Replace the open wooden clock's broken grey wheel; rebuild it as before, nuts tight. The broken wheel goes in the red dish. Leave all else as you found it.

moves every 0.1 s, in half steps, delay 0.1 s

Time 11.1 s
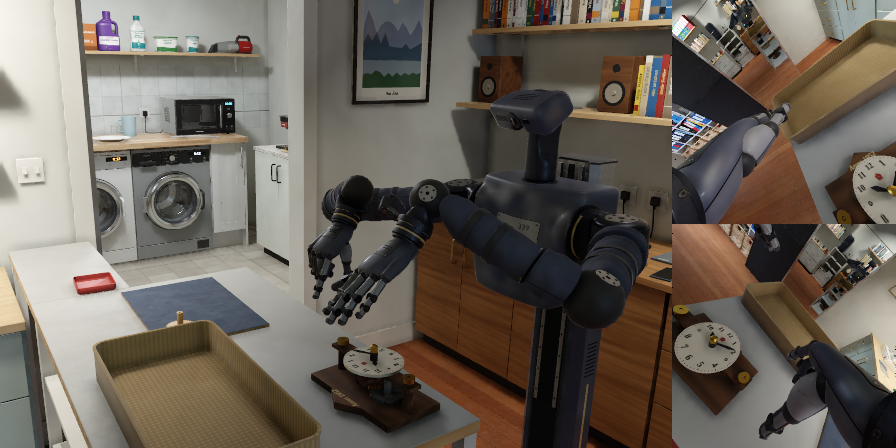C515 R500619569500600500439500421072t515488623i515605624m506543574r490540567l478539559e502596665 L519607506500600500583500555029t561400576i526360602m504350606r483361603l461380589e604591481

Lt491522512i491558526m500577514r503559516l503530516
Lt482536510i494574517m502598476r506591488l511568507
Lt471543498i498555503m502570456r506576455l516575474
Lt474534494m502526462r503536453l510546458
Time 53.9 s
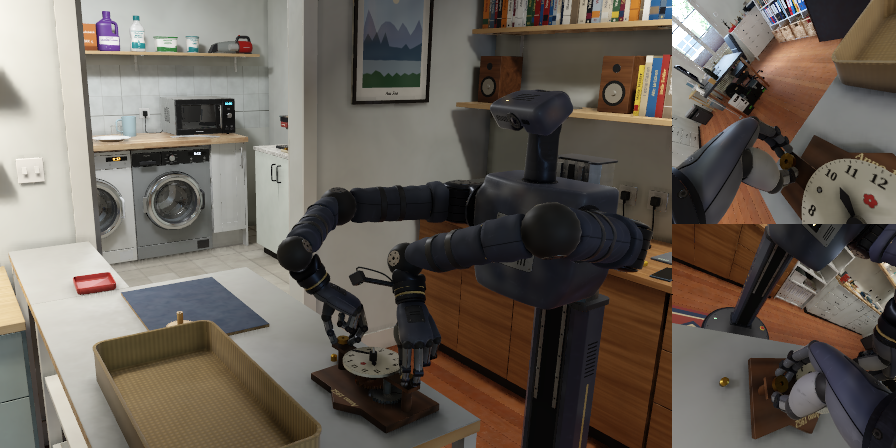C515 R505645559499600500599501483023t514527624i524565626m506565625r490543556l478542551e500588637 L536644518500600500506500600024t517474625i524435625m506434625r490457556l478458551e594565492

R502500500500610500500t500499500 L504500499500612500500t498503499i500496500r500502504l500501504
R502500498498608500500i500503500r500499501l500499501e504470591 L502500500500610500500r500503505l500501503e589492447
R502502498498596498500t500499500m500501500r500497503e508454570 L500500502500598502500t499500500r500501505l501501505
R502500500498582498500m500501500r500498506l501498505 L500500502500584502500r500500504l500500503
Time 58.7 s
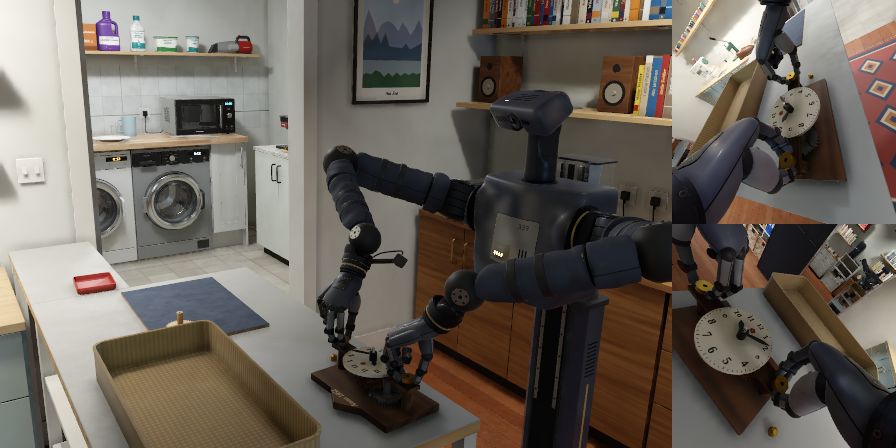C515 R506644559500600500454500411018t515529624i524563626m507563626r490541557l478542551e504564654 L536644518500600499593499462018t515471624i524438625m506437625r490459557l478459551e625567475

R500504500500448500500t499511497r500502499 L502504500502446500500t501491498m500507498e504534491
R500502500500448500500e498510511 L502502500500446500500i499506498m500508497e498540492
R500502500500448500500e490544519 L502504498498446500500t501491498e490542494
R500504500500448500500e486568522 L500504498498446500500e481540498
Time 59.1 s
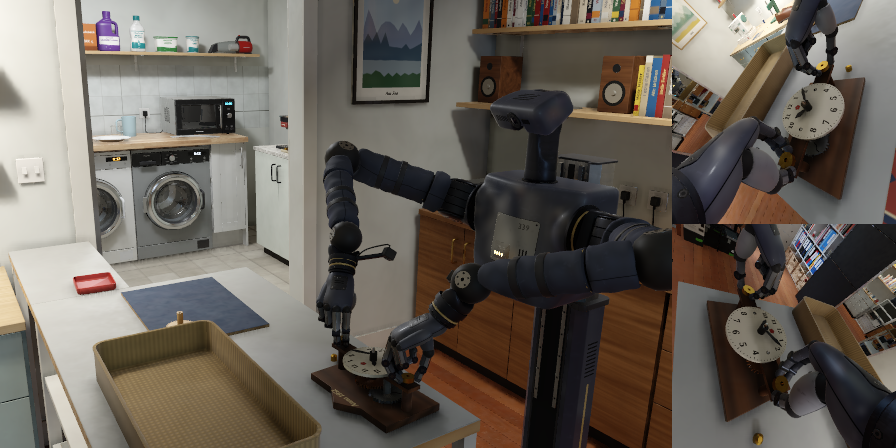C515 R506644559500600500492500400018t515529624i524562626m507563626r490543556l478542551e503567657 L536644518500600500600500502018t515470624i524438625m507437625r490457556l478458551e624575474

R498504500500442502500e486578511 L500502500500440500500
R498504500500432502500 L502502500500432500500
R498502500500424500500 L502504500500424500500
R500502500500412500500 L500504500502414500500
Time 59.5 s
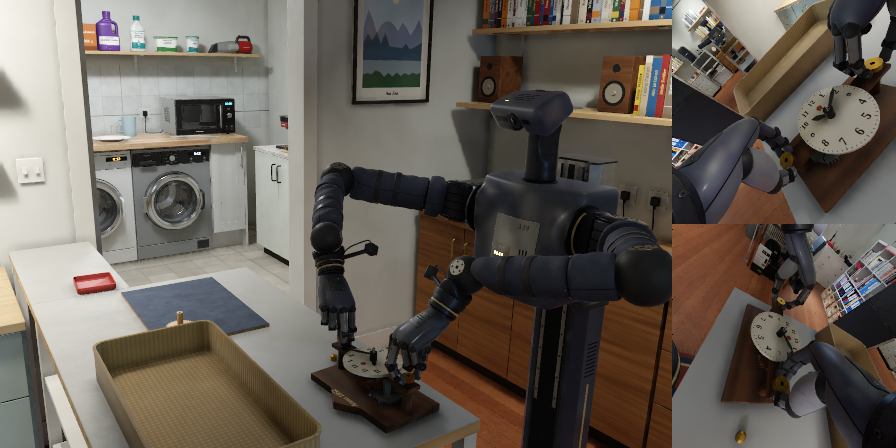C515 R506644559500600500538500408018t514529624i524562626m507563626r490543556l478542551e501582656 L536644518500600499588501548018t516471624i524438625m507438625r490457556l478458551e615579476

R500504500500398500500 L500504500502400500500e415490542
R500504500500390500500 L502504500500392500500e409486553
R500502500500390500500e503508397 L502504500500390498500e417476558
R500502498502390502500 L502504502500390498500e421454569
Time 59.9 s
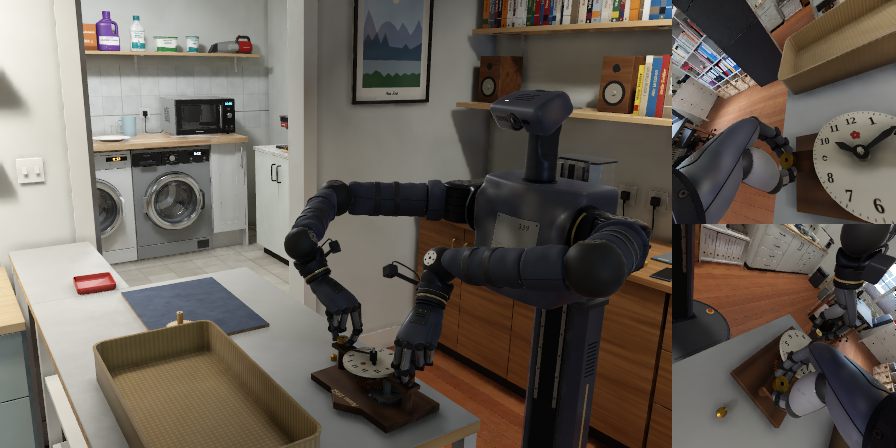C515 R506644560500600499592499460018t514529624i524562626m507563626r490543556l478542551e500588639 L536644518499600500530500595018t516471624i524438625m507438625r490457556l478458551e596577487

R502504498502390502500 L502504502500392498500e433434575
R502502500502418502500 L502502500500420500500e457448557
R500502500502462502500t502511497m499493497 L500502500500464500500
L500502502500492500500
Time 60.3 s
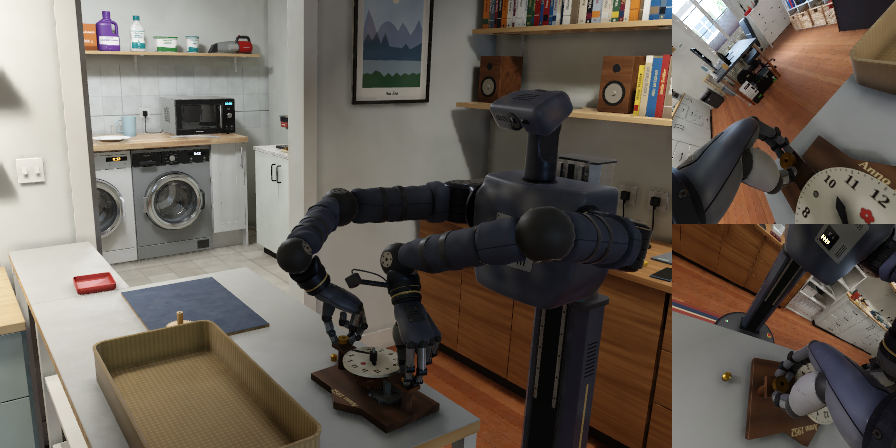C515 R506644559501600499597499525018t514529624i524562626m507563626r490543556l478542551e503588623 L536644518500600499464500593018t515471624i524439625m507438625r490457556l478458551e586568498

Rt502509498i500496499m499494498 Lt499492498i500504499m499506498
R500502500500500502500t501508498i500497499m500496498 Lt499490497
Rt500508498 Li499505499
L502500500m500507497
